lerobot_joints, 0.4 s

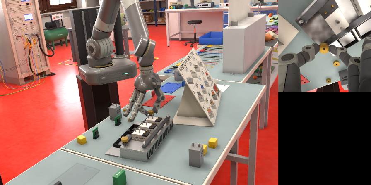R joints -26 26 -22 117 4 46 72, 530 58 86, 1 1 -100, -1 -100 -1, 19, tips 0 -24 175, 30 102 174, 0 19 177, -30 104 173. Torso joints 724. Base. Camera 1642 -448 606, -87 36 -34, 41 91 -8
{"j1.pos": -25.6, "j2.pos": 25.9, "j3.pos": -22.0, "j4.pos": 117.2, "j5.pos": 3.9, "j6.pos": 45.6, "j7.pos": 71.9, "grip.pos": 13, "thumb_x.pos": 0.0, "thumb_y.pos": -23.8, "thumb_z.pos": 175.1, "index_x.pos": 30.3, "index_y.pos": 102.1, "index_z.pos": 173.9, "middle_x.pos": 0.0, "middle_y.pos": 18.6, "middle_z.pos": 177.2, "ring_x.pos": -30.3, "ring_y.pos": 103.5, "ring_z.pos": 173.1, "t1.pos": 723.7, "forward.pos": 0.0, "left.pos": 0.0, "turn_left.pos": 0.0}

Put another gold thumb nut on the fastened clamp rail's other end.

{"j1.pos": -32.5, "j2.pos": 27.7, "j3.pos": -29.8, "j4.pos": 116.8, "j5.pos": 8.5, "j6.pos": 47.3, "j7.pos": 97.2, "grip.pos": 3, "thumb_x.pos": 0.0, "thumb_y.pos": -10.8, "thumb_z.pos": 171.1, "index_x.pos": 30.3, "index_y.pos": 106.5, "index_z.pos": 170.6, "middle_x.pos": 0.0, "middle_y.pos": 0.6, "middle_z.pos": 170.2, "ring_x.pos": -30.3, "ring_y.pos": 108.2, "ring_z.pos": 169.8, "t1.pos": 723.5, "forward.pos": 0.0, "left.pos": 0.0, "turn_left.pos": 0.0}
